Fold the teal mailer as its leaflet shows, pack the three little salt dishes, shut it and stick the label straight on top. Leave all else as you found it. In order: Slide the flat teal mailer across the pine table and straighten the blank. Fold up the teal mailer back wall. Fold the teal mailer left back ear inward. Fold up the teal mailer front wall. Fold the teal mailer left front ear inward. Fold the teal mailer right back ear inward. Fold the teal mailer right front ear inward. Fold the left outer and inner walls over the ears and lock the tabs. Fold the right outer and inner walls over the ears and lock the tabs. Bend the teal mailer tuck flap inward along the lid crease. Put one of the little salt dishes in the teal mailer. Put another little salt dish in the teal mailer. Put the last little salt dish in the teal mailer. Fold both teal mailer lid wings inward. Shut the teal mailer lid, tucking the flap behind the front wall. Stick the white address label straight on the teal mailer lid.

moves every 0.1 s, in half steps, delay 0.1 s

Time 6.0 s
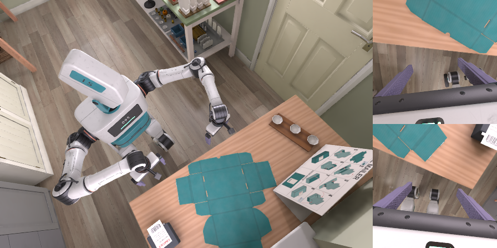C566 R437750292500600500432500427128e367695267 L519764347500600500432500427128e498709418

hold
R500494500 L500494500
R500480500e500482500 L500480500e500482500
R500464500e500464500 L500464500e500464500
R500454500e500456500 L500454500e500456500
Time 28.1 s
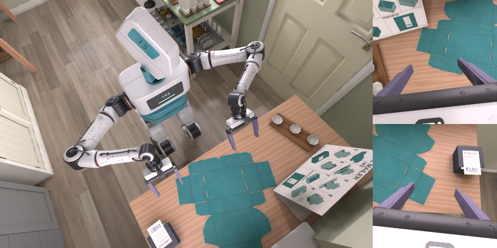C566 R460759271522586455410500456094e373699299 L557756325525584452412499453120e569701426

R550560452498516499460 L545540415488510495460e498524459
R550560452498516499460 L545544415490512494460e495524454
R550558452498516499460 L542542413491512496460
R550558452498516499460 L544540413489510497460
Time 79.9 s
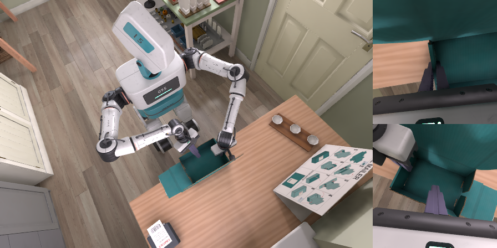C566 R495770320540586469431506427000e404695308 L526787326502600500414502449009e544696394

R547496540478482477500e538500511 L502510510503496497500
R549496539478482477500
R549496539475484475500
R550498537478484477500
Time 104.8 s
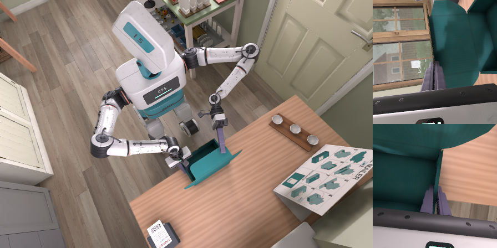C566 R474786301516595474415500447009e398687310 L523737312510510401494599509001e565712432

Re500500500 L505510497468498479500e500552484
Re498500500 L505510497468498479500e498550482
L505508497470498481500
L503508497470498481500
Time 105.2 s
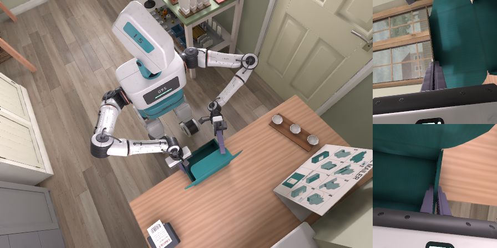C566 R474786301516595474415500448009e398687310 L524740311509484402509598484001e564724429

L503506497473498482540
L499500504493498496540
L495492512517498510540
L497490511527498516540
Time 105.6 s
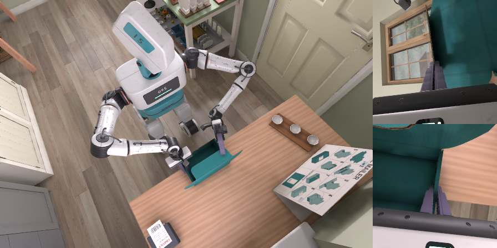C566 R474786301516595474415500448009e398687310 L523740312508473404516595474016e564727428

L499492504529500517523e507454519
L500492500529500517500
L500492502529500517500
L515492511529500517500
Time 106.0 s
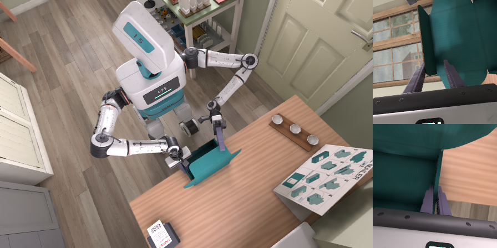C566 R474786301516595474415500447009e397687310 L523738313511495401503600495050e565717432

L532494519527500516500
L538494521527500516500
L538494521527500516500
L536492520527500516500e491448546
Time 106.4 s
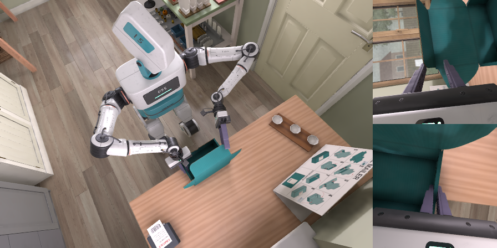C566 R474786301516595474415500447009e397687310 L530737317510517402491598516050e565707444

L533492516527500516500
L526492512527500518500
L521494509527500518500e485450514
L518494508527500516500e487460505
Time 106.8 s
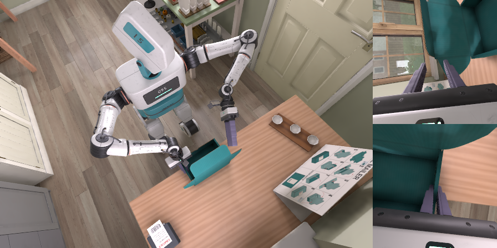C566 R474786301516595474415500447009e398687310 L536735320506537407478591535050e562696451

L516494506527498516500e492472500
L507498504517500510500e493480498
hold
hold
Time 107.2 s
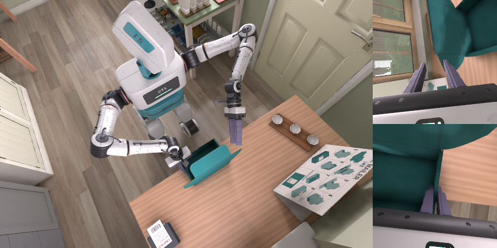C566 R474786301516595474415500447009e398687310 L539733321502550414471583548050e561692451

hold
L500500500
B501500500
B510500500
B524500500
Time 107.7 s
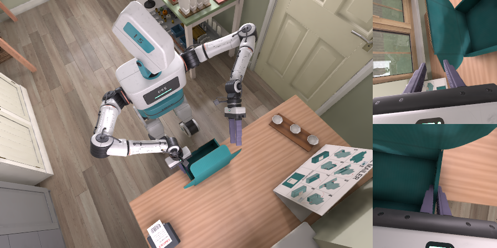C566 R475786300516595473415500447009e398687309 L539733321502550413471583547050e562691449

B535500500
B536500500
B525500500
hold
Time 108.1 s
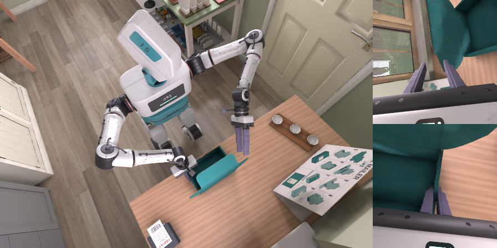C566 R483786288516595474415500447009e406687297 L547734308502551414471583548050e569691438

hold
hold
hold
hold
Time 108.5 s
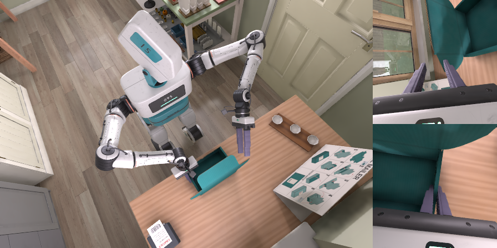C566 R482786288516595474415500447009e406687297 L547734309502550414471583548050e569691438

hold
R500500500500500500521 L520500524498486509500e506528525
L541500547498474517500e509546551
L550502558497470519500
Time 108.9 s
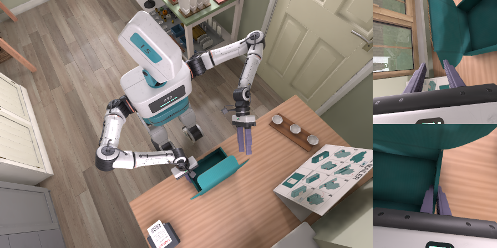C566 R482786288516595474415500447012e405687297 L551734314508550414461581543050e570697443

L550504551497468519500
L552510543497468519500
R499494502500500500520 L556516535497468519500
R493458512 L561522528497468519500
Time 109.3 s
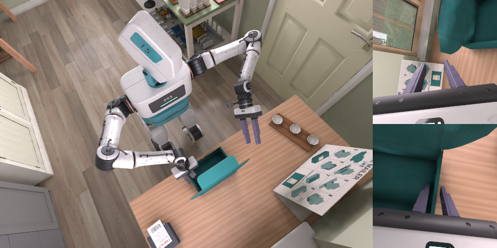C566 R482786288516595474415500447050e405687297 L563736324521549416440575529050e569705453

R486420520500498500500 L563526519497470519500
R483408515500486500500e451460517 L564530517497470519500
R482416502500474498500e441472513 L566532516497468519500
R484432494500468498500 L566532514499468519500
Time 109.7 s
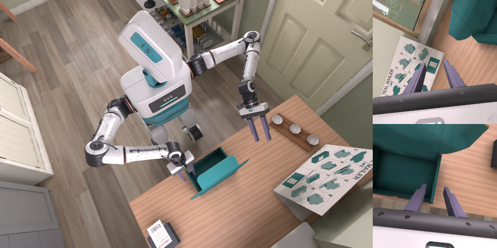C566 R479768291520595475421501439050e395679300 L577742328533551420425565511050e569708456

R486446487500466498500 L565530513499468519500
R490454484500464498500 L566532514497468519500
R491458482499464496500 L564532515497468519540
R491460482497464497500 L564530515497468519500e502494493
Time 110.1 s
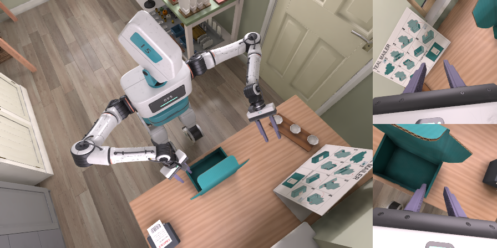C566 R476756288528594481440502420050e383681300 L591749332543555428416553490050e570710454

R489460482498464499500 L566530514497470519500
R490460484500464498500 L566530514497470519500
R490460484499464496500e474510502 L566532514497468519500
R491462482499464496500 L564530515497468519500
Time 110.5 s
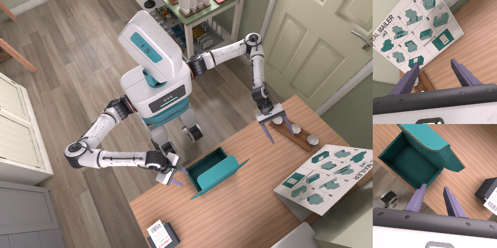C566 R474749285534593488461502408050e377684299 L604755334549560437413541471090e570709453

R495462479497464497500 L564532515499468519500
R499468478498464499500 L566532514497468519500
R502472475500464498500 L566532514497470519500e505490470
R508478473499464496500 L566530516497470519500
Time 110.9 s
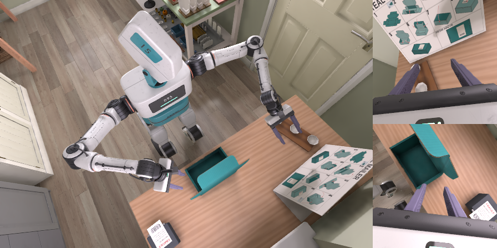C566 R473740279538592498491502400050e375687299 L620763338554567449419525447090e572708446

R511482470497464497500 L564530515497468519500
R516488467497464497500 L564532515497468519500
R520492464498464499500 L566530514497470519500
R521494462498464499500e553506489 L566530514497470519500
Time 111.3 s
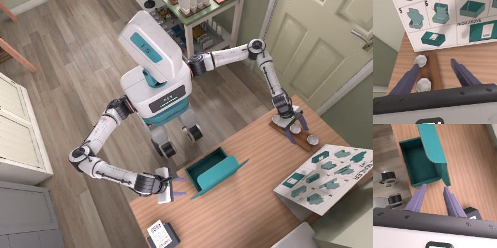C566 R477737272540591508519501402050e382690296 L635770342554574460431511428090e573707438

R525496461499464496500e560504491 L566532514497468519500
R525498461499464496500 L566532514498468517500
R524498463497466497500 L559528514498472517500
R515498478497480497500 L537518509499482511500
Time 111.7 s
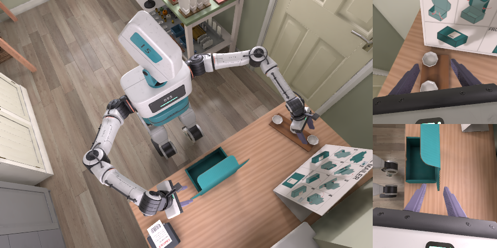C566 R481736265538591518542500409050e393691294 L647776344552580470447502415090e573708429

R504498493498494499500
hold
hold
hold
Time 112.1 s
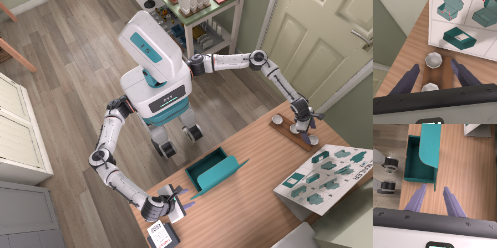C566 R483736263538590519548498412050e399692294 L650777345551582472451500413090e573709425

hold
L500498502
hold
hold
hold
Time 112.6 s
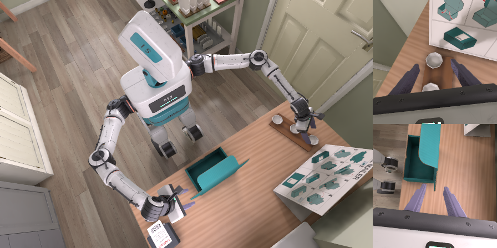C566 R483736263538591519547498412050e399692294 L650777346551581472451500413090e573709425

L520532491
L541562483
L539562482
L527542485
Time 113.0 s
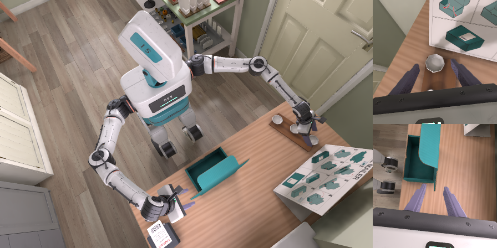C566 R483736263538591519547498412050e398692294 L656787343550582472451500413090e572716416

L514520490
hold
hold
L500500500500498498497
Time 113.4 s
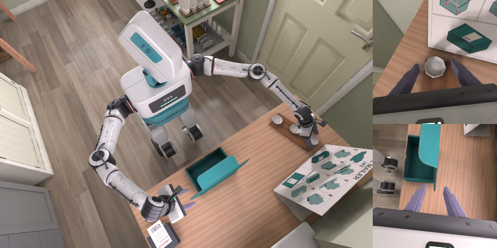C566 R483736263538591519547498412050e399692294 L658790342551582472451500413090e572719412

L500500500500498498497
hold
hold
L500500500500502500497
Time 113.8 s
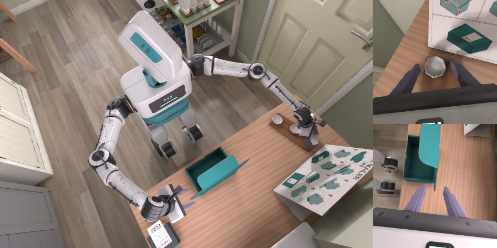C566 R483736263538591519547498412050e399692294 L658790342552581472452500412087e572718413

hold
L500500500500500500497
L500500500
L500500500500500500497
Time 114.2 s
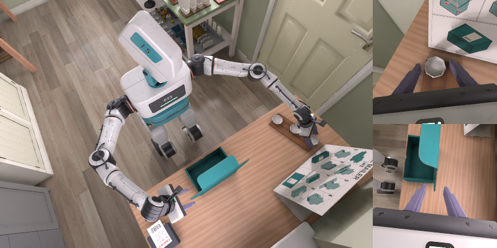C566 R483736263538591519547498412050e399692294 L658790342551581472452500412081e572718413

hold
L500500500500500500497
hold
L500500500500500500497
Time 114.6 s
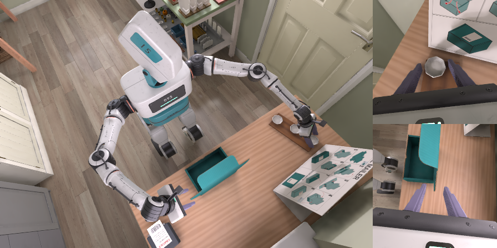C566 R483736263538591519547498412050e399692294 L658790342551581472452500412075e572718413

hold
L500500500500500500497
hold
L500500500500500500497
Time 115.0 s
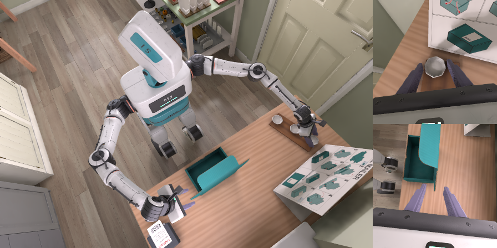C566 R483736263538591519547498412050e399692294 L658790342551581472452500412069e572718413

hold
L500500500500500500497
hold
L500500500500500500497
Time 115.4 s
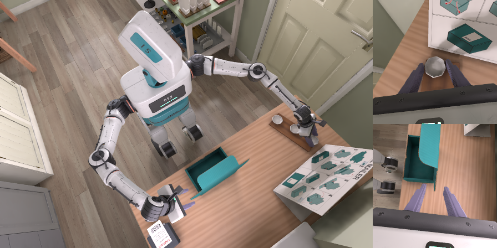C566 R483736263538591519547498412050e399692294 L658790342551581472452500412063e572718413

hold
L500500500500500500497
hold
L500500500500500500497
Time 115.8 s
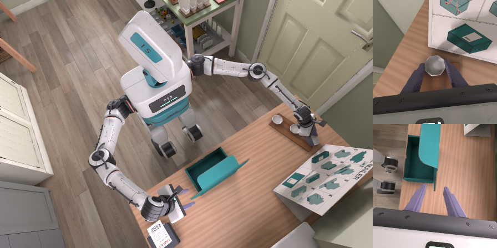C566 R483736263538591519547498412050e399692294 L658790342551581472452500412056e572718413

hold
L500500500500500500497
L500500500500500500497
L500500500500500500497
L500500500500500500497
L500500500500500500497
Re498500500 L499494502500500500497e500490500
L494458508500500500497e505470519
L487418514500500500497e506452540
L462414512500502500497e506448556
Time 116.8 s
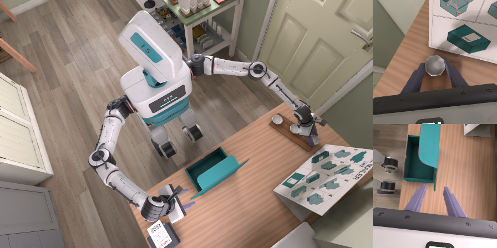C566 R483736263538591519547498412050e399692294 L657783343551581472452500412056e573712417

L435434504500506502497e503456561
L417462496500510502497e501470560
L404484489500512500497e499482554
R500500500 L398494487500512500497e499488544
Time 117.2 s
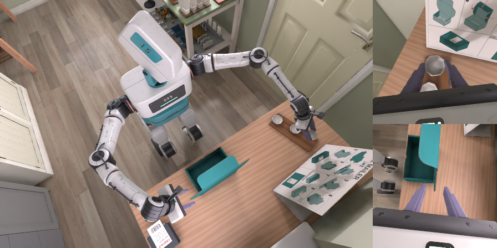C566 R483736263538591519547498412050e399692294 L642771343550581469447500415056e573705430

L396494487500512502497e498492533
L398494487500512502497e498494525
L398494487500512502497e499496519
L397494485500512502497e499494511
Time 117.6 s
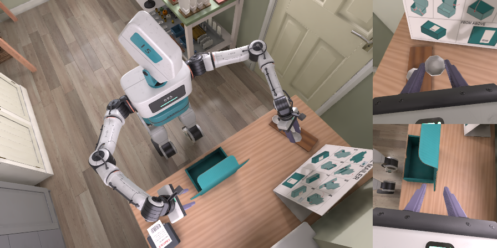C566 R483736263538591519547498412050e399692294 L623769340547581465440500420056e572704436

L397494485500512500497e498490507
L398496487500512500497
L398494487500512502497
L400494486500512502497
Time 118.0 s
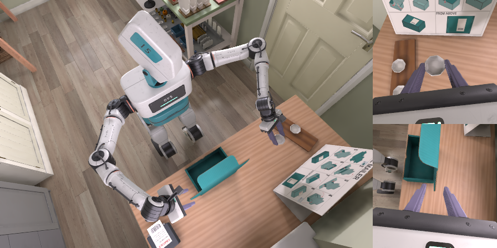C566 R483736263538591519547498412050e398692294 L597768337544581460433500426056e572702437

L400494486500512502497
L398494487500512502497e496478474
L398494487500512502497
L400494486500512500497
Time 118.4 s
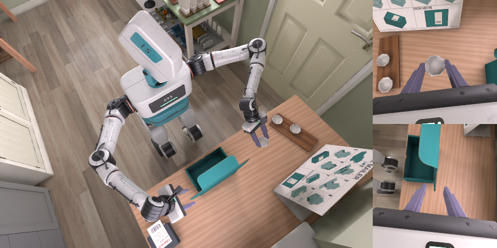C566 R483736263538591519547498412050e399692294 L575766334540581457426500432056e571698432

L400494486500512500497
L400494480500512502497
L401496473500512502497e481468433
L406498462500512500497
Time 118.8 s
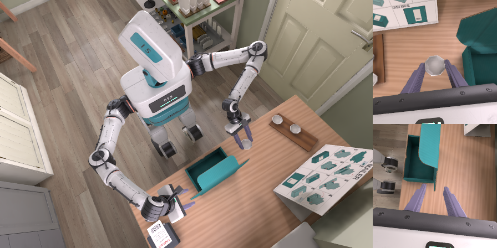C566 R483736263538591519547498412050e399692294 L553765329536581454421500439056e569693419

L412498452500512500497
L416498443500512502500
L418500438500512502497e461488417
L420500436500512500500e455488419
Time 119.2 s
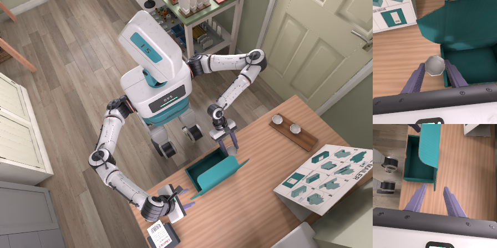C566 R483736263538591519547498412050e399692294 L533765318532581451416500446056e561689400

L420500436498512500500e454494425
L420498436498512500500e451500430
L420500438498512500500e450504434
L424510437500512500500e449510437
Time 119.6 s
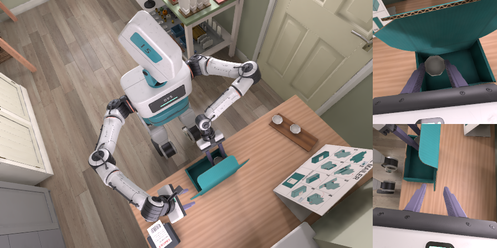C566 R483736263538591519547498412050e399692294 L516765304527581449411500454056e550689383

L432522435498512500500e450518440
L455550445498508500500e463534450
L483578457498506500500e478550460
L502594467e488558470
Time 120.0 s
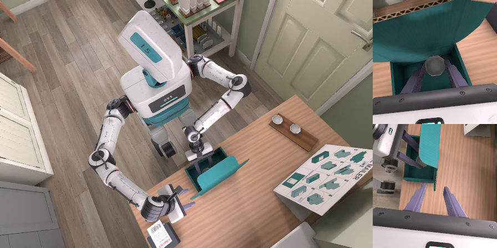C566 R483736263538591519547498412050e398692294 L504771292524581447409501459056e542693374

L510594475e492558477
L509570487e497544486
L505544497500500500519e498528492
L502520501e500508498
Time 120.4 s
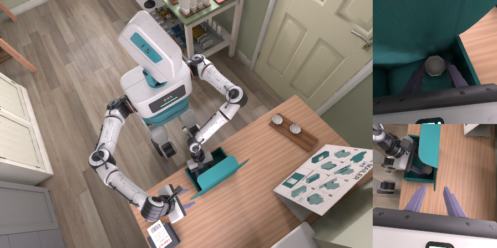C566 R483736263538591519547498412050e398692294 L504790286523581446408500461056e540705368

Le500502500
hold
hold
hold
